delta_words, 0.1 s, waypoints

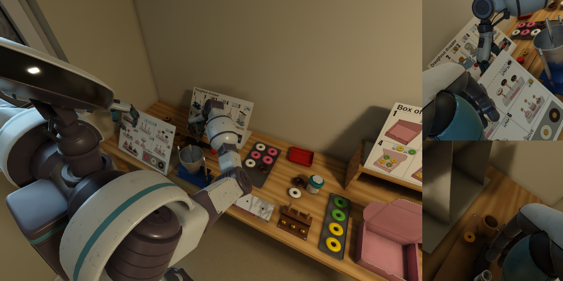R -122 868 940, 0 100 0, -85 0 53, 32, tips 21 31 153, 30 84 155, 6 84 155. L -453 675 815, 0 100 0, -90 -1 -44, 28, tips 21 -34 153, 30 -82 155, 5 -82 155. Base. Camera 1775, -3 70 71, 100 4 0

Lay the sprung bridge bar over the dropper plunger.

R down 5 away 1 tipaway 0 open 1t500499500i500500500m500499499 L away 1 tipaway 0 open 1t500499500i500500500m500500500 B499500500
